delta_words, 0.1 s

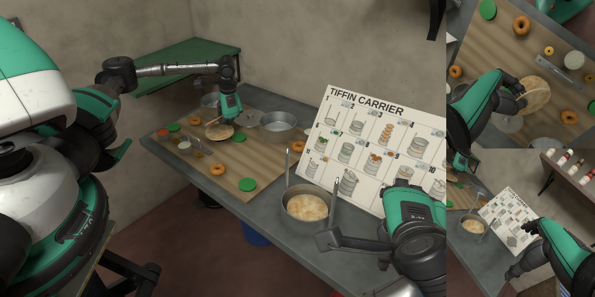R 222 428 320, 14 92 36, 34 -39 86, 96, tips 15 -12 123, 21 106 124, 4 106 125, -13 107 122, -28 104 102. L -68 588 974, -31 71 64, -31 -71 64, 2, tips 15 -38 124, 23 -56 125, 6 -54 125, -10 -41 56, -22 -41 51. Base. Camera 706, -6 60 80, 99 10 0

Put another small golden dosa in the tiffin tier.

R right 0t500500500i500500500r500500500 L right 4 up 24 near 3 ccw 2 close 2t501491497i499504499m500503498r499498499l500500500 B500500500
